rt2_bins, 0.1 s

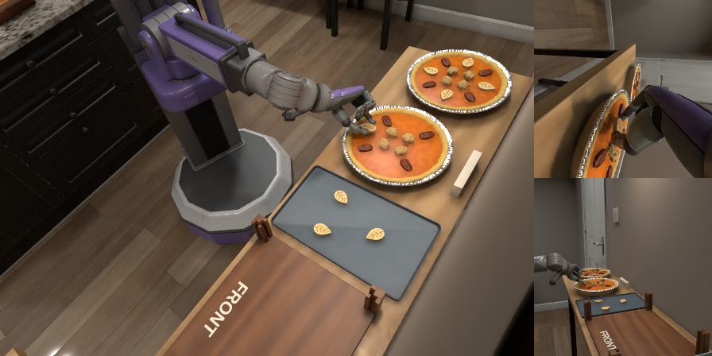R 641 263 894, 70 30 -65, -40 92 0, 6, tips 15 29 122, 15 65 122, 7 34 82, -9 30 74, -18 32 66. Base. Camera 1094 -153 1543, -57 17 -80, 49 85 -17

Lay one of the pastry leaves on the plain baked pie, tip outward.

0 128 128 126 128 128 128 255 128 128 128 128 128 128 128 128 128 128 128 128 128 128 128 128 128 128
